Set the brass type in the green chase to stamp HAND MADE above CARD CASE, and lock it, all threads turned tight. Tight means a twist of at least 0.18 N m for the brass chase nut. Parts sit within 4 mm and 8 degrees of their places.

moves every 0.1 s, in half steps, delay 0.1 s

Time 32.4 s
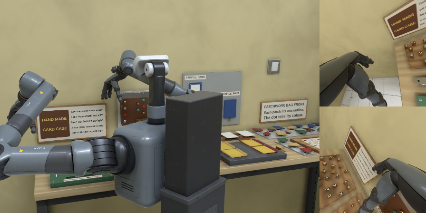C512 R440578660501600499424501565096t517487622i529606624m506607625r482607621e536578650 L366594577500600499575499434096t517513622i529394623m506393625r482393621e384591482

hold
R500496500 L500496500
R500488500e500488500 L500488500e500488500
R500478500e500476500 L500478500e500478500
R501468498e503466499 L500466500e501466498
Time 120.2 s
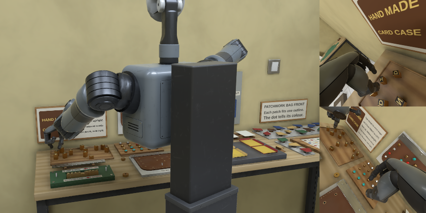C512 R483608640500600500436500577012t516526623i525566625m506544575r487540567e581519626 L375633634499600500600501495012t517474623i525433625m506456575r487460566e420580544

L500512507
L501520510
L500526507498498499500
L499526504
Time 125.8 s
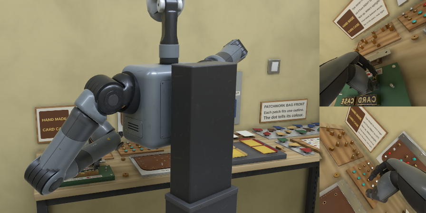C512 R483608640500600500436500577012t516526623i525566625m506544575r487540567e581519626 L431637586499600503564503424007t516470623i525440625m506455564r486457556e418600480

L500498500t500502500i500498500e443454518
Lt500502500i500498500e437444523
Lt500504500i500496500e439440527
Lt500502500i500496500m500501503r500501502e445438529
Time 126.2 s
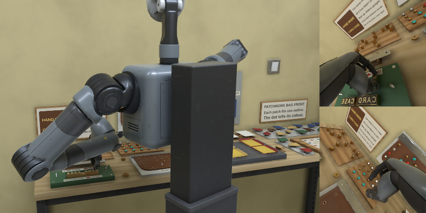C512 R483608640500600500436500577012t516526623i525566625m506544575r487540567e581519626 L431637586498600503564504423011t516473623i525437625m506455564r486457556e405589485

Lm500501507r500501505e452436530
Lt501500500m500501507r500500506e458438532
Lm500500506r500501506e461438534
Lm500500504r500501505e467438536
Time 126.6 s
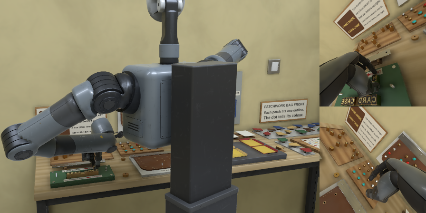C512 R483608640500600500436500577012t516526623i525566625m506544575r487540567e581519626 L432637586498600503564504423012t517474623i525434625m506456571r487459563e396576491

Lm500500503r500501504e472438536
Lm500500502e477438540
Le479438539
L499498502i500499500e485442538
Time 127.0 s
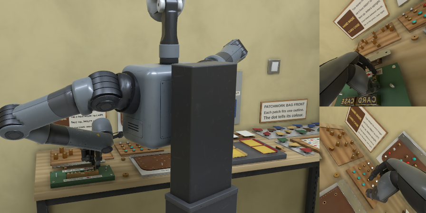C512 R483608640500600500436500577012t516526623i525566625m506544575r487540567e581519626 L431637586499600503564504423013t517474623i525434625m506456574r487460566e390563499

L499488502e491456525
L499478502e495472511
L502466518500496500500
L500462543500488500500
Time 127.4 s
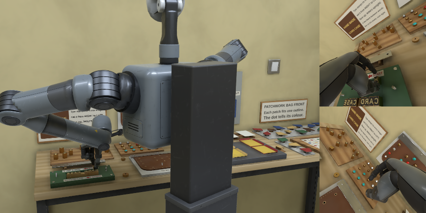C512 R483608640500600500436500577012t516526623i525566625m506544575r487540567e581519626 L431633587499600503565504424013t517474623i525433625m506456575r487459567e389556504

L501470575498478499500
L502484599498468499500
L505492610500460500500e543526614
L504496615500454500500e557524618
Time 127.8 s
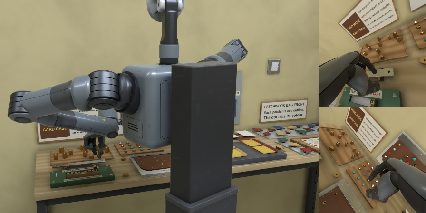C512 R483608640500600500436500577012t516526623i525566625m506544575r487540567e581519626 L431629606499600502580502440013t517474623i525433625m506456575r487459567e394560523

L505498613500452500500e568514616
L506498611500452500500e580508612
L503498612500454500500e591508602
L503500609500458500500e602506593
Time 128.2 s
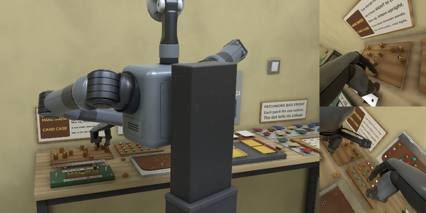C512 R483608640500600500436500577012t516526623i525566625m506544575r487540567e581519626 L433629631499600500596501472013t517474623i525433625m506456575r487459567e411562547

L503506595500468500500
L501510575502478501500
L500514548504488501500
L497518522504494501500
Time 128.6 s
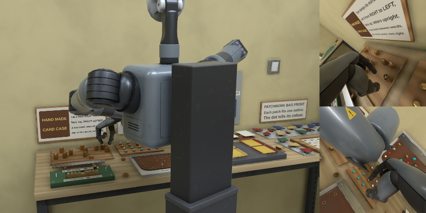C512 R484608640500600500436500577012t516526623i525566625m506544575r487540567e581519626 L434631647499600499600501490013t517474623i525433625m506456575r487459567e431563560

L496512507502498501500
L496504502
hold
hold
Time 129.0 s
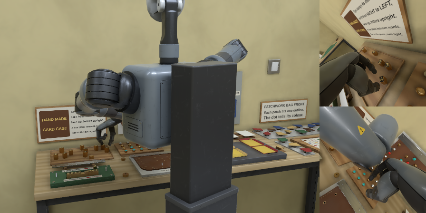C512 R483608640500600500436500577012t516526623i525566625m506544575r487540567e581519626 L433633648499600500600501491013t517474623i525433625m506456575r487459567e433564560

R507498507500506500500
R513494516500512500500
R525492531500524500500
R540488545500536500500
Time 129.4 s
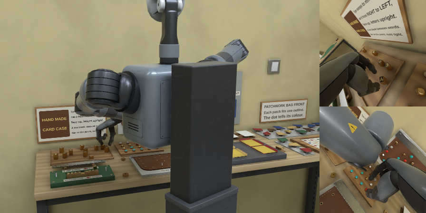C512 R486607643500600500444500583012t516526623i525566625m506544575r487540567e583519625 L433632648499600500600501491013t517474623i525433625m506456575r487459567e433564560

R558486554500552500500
R573484560500564500500
R589482558500576500500
R603480550500588500500
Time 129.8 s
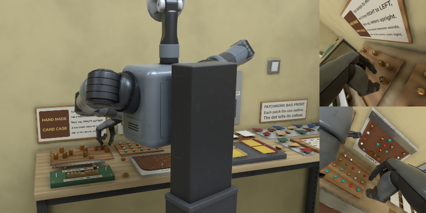C512 R502604656500600500486500599012t516526623i525566625m506544575r487540567e589519620 L433633648499600500600501491013t517474623i525433625m506456575r487459567e433564560

R610480536500592500500
R610480522498592499500
R610480507498594499500
R605480492499594497500
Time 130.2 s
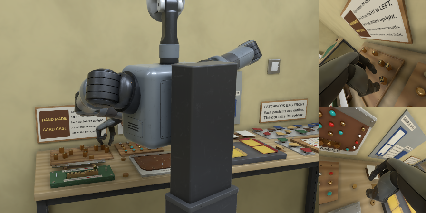C512 R525599661499600499552501585012t516526623i525566625m506544575r487540567e595519614 L433633648499600500600501491013t517474623i525433625m506456575r487459567e433564560

R601478477499592497500
R593478467499592497500
R580478461499584497500
R566478462498572499500
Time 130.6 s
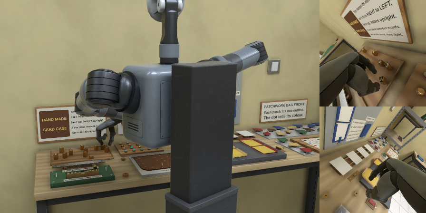C512 R545595655499600500593500536012t516526623i525566625m506544575r487540567e600520609 L433633648499600500600501491013t517474623i525433625m506456575r487459567e433564560

R551482466498558499500
R539484473499546497500e513510484
R526488481499530497500e510512488
R514492490498518499500
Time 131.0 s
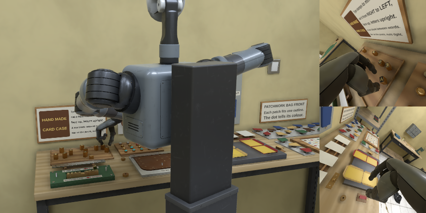C512 R554591649500600500600500502012t516526623i525566625m506544575r487540567e603522604 L433633648499600500600501491013t517474623i525433625m506456575r487459567e433564560

R506496494 L500500500
R501498498500502500500
hold
hold
L499506504
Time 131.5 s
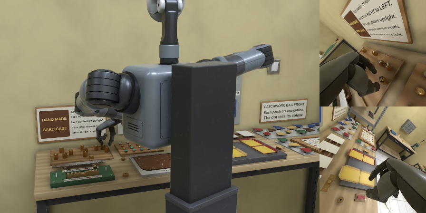C512 R555591648500600500600500498012t516526623i525566625m506544575r487540567e604522604 L433633648499600500600501491013t517474623i525433625m506456575r487459567e433564560

L502514508
L502522511
L502526508e527500510
L501524506498500499500e523496508
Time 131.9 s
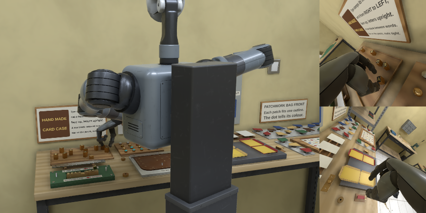C512 R554591648500600500600500498012t516526623i525566625m506544575r487540567e604522604 L433636650499600500600501491013t517474623i525433625m506456575r487459567e438565562

L499516502t500498500i500504500e513496506
L498512499t500496500i500506500e503496502
Lt500496500i500506500e500494500
Lt500496500i500506499
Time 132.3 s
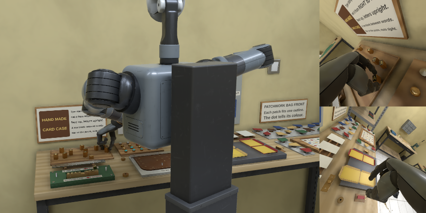C512 R555591648500600500600500498012t516526623i525566625m506544575r487540567e604522604 L433640650499600499600501491009t517472623i525437625m506456575r487459567e440564563

Lt500501500i499506500
Lt500499500i500503499
Lt501494499i500505498m500500499r500500499
Lt501489497i499508496m500500497r500500497
